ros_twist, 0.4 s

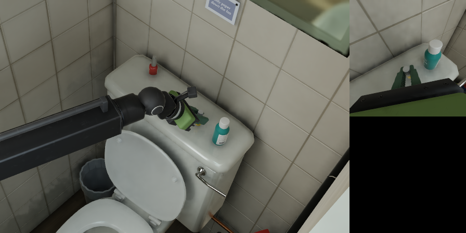R 406 985 938, 24 68 -69, 94 -34 0, 16. Camera 782 235 2000, -32 52 -79, 76 64 11

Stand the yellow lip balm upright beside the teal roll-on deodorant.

twist: {linear: {x: 0.001, y: -0.002, z: -0.010}, angular: {x: -0.05, y: 0.03, z: 0.00}}
gripper: {position: 0.043}
